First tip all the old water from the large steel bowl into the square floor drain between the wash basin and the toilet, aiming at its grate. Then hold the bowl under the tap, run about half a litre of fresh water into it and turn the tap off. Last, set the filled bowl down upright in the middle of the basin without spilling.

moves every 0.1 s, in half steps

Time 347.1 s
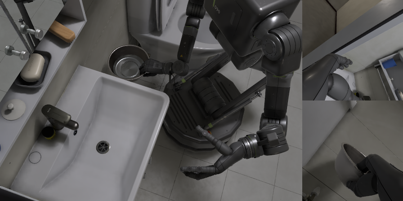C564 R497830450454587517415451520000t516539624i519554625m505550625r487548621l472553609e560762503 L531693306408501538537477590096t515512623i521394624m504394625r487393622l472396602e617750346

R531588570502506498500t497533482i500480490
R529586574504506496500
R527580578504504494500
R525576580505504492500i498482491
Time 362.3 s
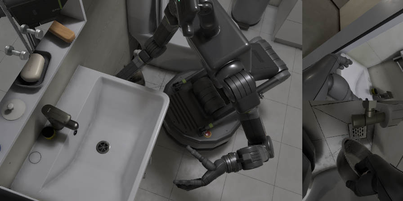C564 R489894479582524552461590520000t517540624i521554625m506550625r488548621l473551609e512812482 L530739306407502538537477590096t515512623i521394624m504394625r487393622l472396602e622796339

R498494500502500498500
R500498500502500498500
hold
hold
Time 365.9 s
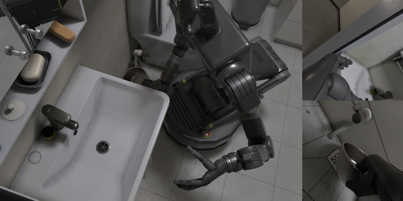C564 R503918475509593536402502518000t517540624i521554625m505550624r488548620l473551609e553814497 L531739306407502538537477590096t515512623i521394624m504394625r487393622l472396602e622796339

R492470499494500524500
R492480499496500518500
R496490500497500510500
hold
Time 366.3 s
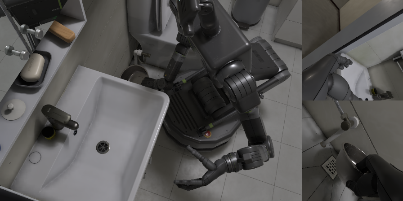C564 R501914474497594533402491518000t517540624i521554625m505550624r488548620l473551609e556813500 L531739306407502538537477590096t515512623i521394624m504394625r487393622l472396602e622796339

R500498500
hold
hold
Rt500535481i498478489r501495498l500499500
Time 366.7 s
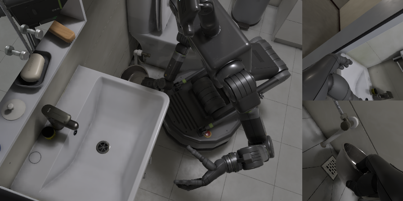C564 R501914474497595532402491518000t517540624i521554625m505550624r488548620l473551609e556813500 L531739306407502538537477590096t515512623i521394624m504394625r487393622l472396602e622796339

hold
R496490500500500502500e502494496 L502488502e502492500
R494476497500500504500e509480491 L502474502500500502500e506478503
R492462497m500492496r502494497l500497499e513464485 L504458504e510460505
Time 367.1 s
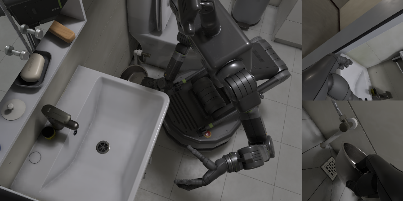C564 R500912474496595532402490518000t517540624i522554625m505550624r487548621l472552610e556811499 L531737306407501538537477590096t515512623i521394624m504394625r487393622l472396602e623794339

R496450500e515452485 L504448504500500502500e510448505
R496440500e517446489 L504440504e510440499
R500442500r500496498l501497499e517446491 L502440502e508440499
R500448500e513448491 L500446502e506444499
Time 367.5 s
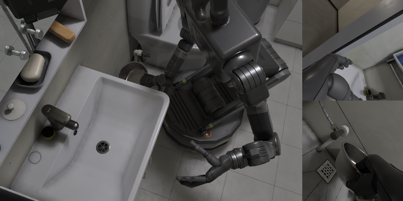C564 R500902473496595532402490518000t517540624i522554625m504549625r488547621l472551610e559801497 L532726307408500538537478590096t515512623i521394624m504394625r487393622l472396602e624783339

R500454502e507452489 L498454502498500500500e506450504
R500454500500500502500e505452490 L498456502e505450506
R502456502r501495497e505452490 L498456502e506452506
R502454502e505450492 L498454500e504450502
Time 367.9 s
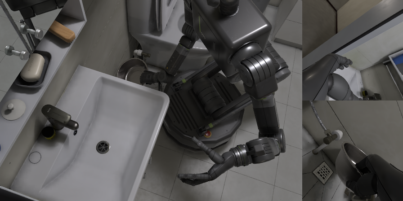C564 R500893473495595532402489518000t517540624i522554625m504549625r487547621l472551610e561792495 L532717307408500538537479590096t515512623i521394624m504394625r487393622l472396602e625774340

R502454500e505452490 L498456502e504450502
R502456500e503454492 L498458500e504452504
R502458500e501452490 L498458502e504452504
R502456502502500498500e501452492 L496456502500500498500e504450504
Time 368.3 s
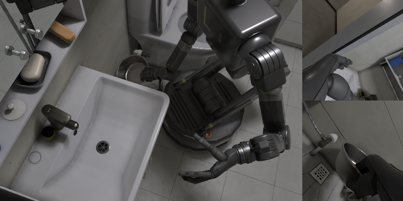C564 R500884474495595532402489518000t517540624i522554625m504549625r487547620l473550610e561782494 L532708307408500538537478590096t515512623i521394624m504394625r487393622l472396602e626764340

R502458502e501452490 L496460500e504452504
R502458502e503452490 L496460500502500498500e502452504
R504466502e497452486 L496468500e503456510
R504476502e493462485 L496478500e503466512
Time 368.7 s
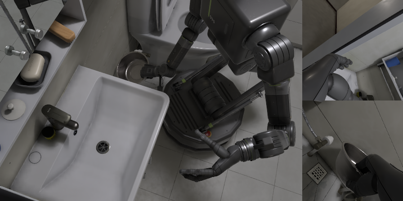C564 R501877474496595532402490518000t517540624i522554625m504549625r487547620l473550610e561773492 L531701307408501538537477590096t515512623i521394624m504394625r487393622l472396602e627755341

L496492500500500498500
Rt499535481i498477488
L496500502
R498496500
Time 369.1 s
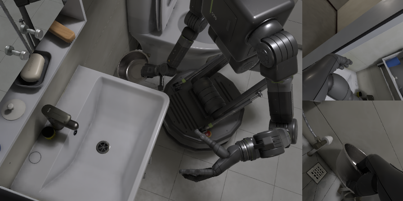C564 R501876474496595532402490518000t517540624i520554625m504549625r487547620l472550609e560771491 L531701306408501538537477590096t515512623i521394624m504394625r487393622l472396602e627753342

hold
Lr500501500
R498490496500500502500 Lt500494501i500506501m500506500r500506500l500504502
R499476488499500508500 Lt500489501i500511501m500512500r500512500l500509504
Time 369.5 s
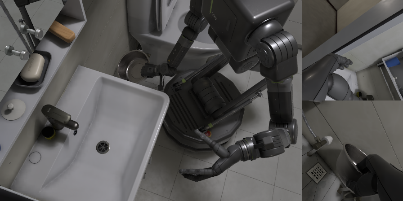C564 R501875474496595532402490518000t517540624i519554625m504549625r487547620l472550609e561771491 L531700306408501538537477590096t515510624i521396625m504395625r488395622l472397603e627753342

R499460482497500514500 Lt500489501i500512501m500512500r500512500
R500448476497502518500 Lt500488500i500512500m500512500r500512500
R496432470494500524500t498535481m501492495r501496499 Lt500488500i500511500m500512500r500512500l501505503
R493414461494500528500e534492528 Lt500488500i500511500m500512500r500512500l501510503
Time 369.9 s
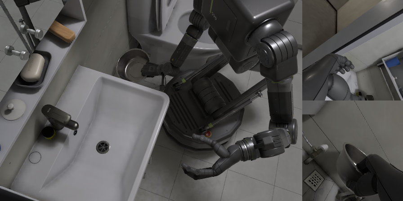C564 R501866469486595529404480519000t516540624i519554625m504549625r487546620l472550609e567770494 L531700306408501538537477590067t515495624i521413626m504412625r488412622l472405607e627753342

R493398457492498532500e519492547 Lt500488500i500511500m500512500r500512500l500515502
R491390455492496533500e504492552 Lt500499500i500502500m500503500r500505500l500510501
R493390459492494532500e496492552 L492500501498500500500t500490499i500505499m500502499r500505500l500507500
R491388461492492530500e499490544 L486504503494502502500t500499500i500504500m500503500l500502500
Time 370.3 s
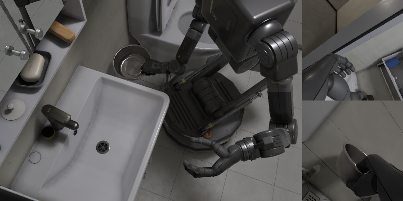C564 R499845461466591523410461519000t516540624i519554625m505549624r488546621l472550609e570768503 L531700306408501538537477590050t515486624i521421625m504421625r488422622l472420609e627753342

R490386465492490526500e497490542 L475510506488504503500t500497500m500505500r500503500l500503500
R490386467492488526500e499490538 L467516510482508503500t500497500m500501500l500502500
R488386469494486524500m500493496l500499500e499490538 L455524513476510502500t501482497i500509498m500503499
R488388473494484522500e499490536 L443530516470512504500t500499500i500501500m500501500
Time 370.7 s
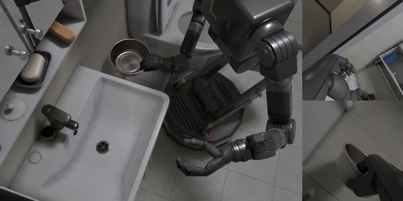C564 R497823454450585515416448514000t516540624i519554625m504549624r488546621l472549609e570766511 L525704308410504542542488590036t515477624i521427625m504424625r488425622l472423609e625754343

R486384475495482520500 L432534521464514505500
R485384479497478518500m501492495 L426536525462514505500
R485384479497474514500 L424536527462514505500
R483384479499472512500 L422536529462514505500t500501500i500499500
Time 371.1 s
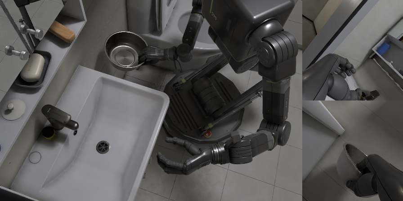C564 R494800449439579504421439504000t516540624i519554625m504549624r488546621l472549609e569763520 L512711313414512549550512586040t515481624i521426626m504425625r488425622l472423609e619756343

R480386477499470512500e465486544 L420534528462512505500
R476388470499466512500e451486541 L418534530460512503500
R473396458499462510500e442490528 L418534532460512503500
R470404442499460510500e435498509 L417532534460512503500
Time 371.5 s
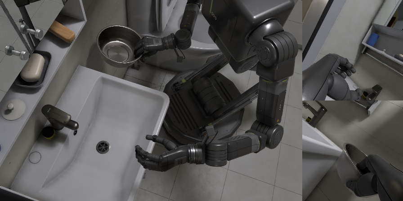C564 R490778442435575490426434487000t516540624i519555625m504549624r488546621l472549609e560761527 L496718319418523552557535574041t515481624i521426626m504425625r488425622l472423609e611755341

R469420426499460510500e429506489 L419532534462512503500
R468436410499462508500e422512470 L419530536460512503500
R473454398500464506500 L423526535460510501500
R476468390502464504500 L425524535460510501500
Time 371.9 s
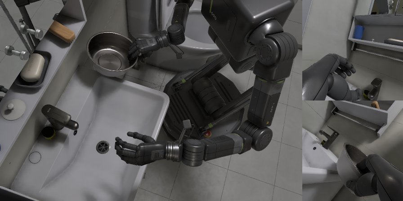C564 R484765424436572473435431469000t516540624i519554625m504549624r488546621l472549609e546763522 L480725326421535551561554557041t515481624i521426626m504425625r488425622l472423609e599755339

R486480387502466500500t497535481r501498499l500501500 L432522531460512503500
R492486385502468498500e429510425 L436520532460514503500
R502496384504470494500e435506421 L440516528462514503500
R510508384507470492500r501496498l500499500e442502418 L442516528462512503500
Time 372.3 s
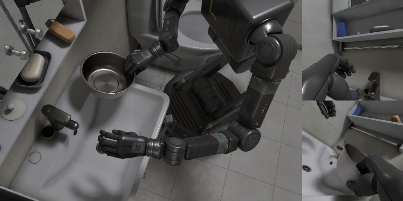C564 R482763401444574462442433454000t516540624i519554625m504549624r488546621l472550610e532765507 L467730331425547546564568535041t515481624i521426626m504425625r488425622l472423609e588752338

R518528391511472489500e455498423 L446514526462512503500
R521548399513474487500e463496429 L450514527460514503500
R523564407515478487500e471494432 L450512527460514503500
R520578413515480485500e466490435 L450516529460514501500
